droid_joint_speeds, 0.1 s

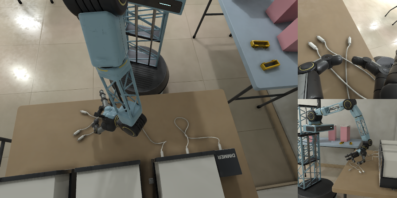R joints -1 70 15 94 110 -68 65, 679 -64 57, -11 -75 -65, -99 3 13, 22, tips 0 -24 158, 30 125 157, 0 21 160, -30 125 157. Torso joints 639. Camera 859 190 883, -38 -2 -92, -22 97 7

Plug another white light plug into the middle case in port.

[0.09, 0.05, -0.02, -0.10, 0.15, -0.04, 0.09, 0.86, 0.000, 0.000, 0.000, 0.000, 0.000, 0.000, 0.000, 0.000, 0.000, 0.000, 0.000, 0.000, 0.001]
